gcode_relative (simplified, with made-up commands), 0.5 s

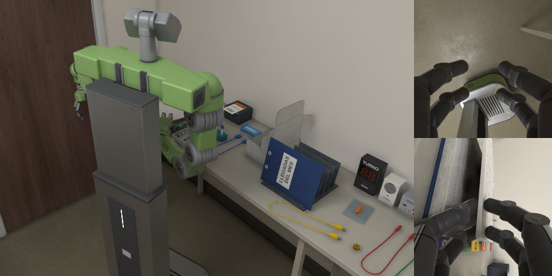R 489 300 64, 84 49 -23, 25 2 97, 3, tips 18 -10 147, 18 9 146, -18 9 145, -18 -10 147. L 234 622 106, 0 0 -100, 90 -44 0, 33, tips 18 25 147, 18 -25 147, -18 -25 147, -18 25 147. Base. Camera -985 -892 1198, 70 45 -55, 55 -83 2

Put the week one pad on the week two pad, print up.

T1 G91 G1 X-11.1 Y-4.3 Z-11.1 A-6.8 B12.2 C0.9 S9.8
T1 M100 (thumb) 0.0 -4.8 -0.3
T1 M100 (index) 0.0 3.8 -0.5
T1 M100 (middle) 0.0 2.0 -0.4
T1 M100 (ring) 0.0 -4.8 -0.4
T2 G91 G1 X0.0 Y0.0 Z0.0 A0.0 B0.0 C0.0 S33.5
